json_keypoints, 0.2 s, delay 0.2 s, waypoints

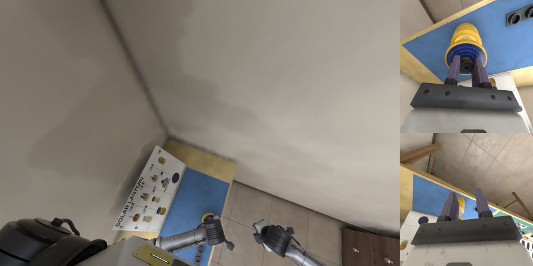R 188 -285 209, -1 1 -100, -76 -65 0, 36. L 128 -72 160, 0 0 -100, -86 52 0, 27. Base. Camera 216 21 1014, 39 15 -91, 35 -94 0
{"right": {"points": [188.7, -285.7, 328.8, 209.0, -266.6, 208.8, 166.6, -303.0, 208.8]}, "left": {"points": [128.1, -72.0, 280.2, 107.7, -60.2, 160.2, 147.8, -84.4, 160.1]}, "base": [0.0, 0.0, 0.000]}

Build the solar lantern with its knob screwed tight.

{"right": {"points": [189.0, -285.9, 328.7, 209.3, -266.8, 208.7, 166.9, -303.3, 208.7]}, "left": {"points": [127.9, -72.0, 277.8, 126.7, -62.4, 157.8, 128.8, -82.7, 157.8]}, "base": [0.4, 0.0, 0.000]}
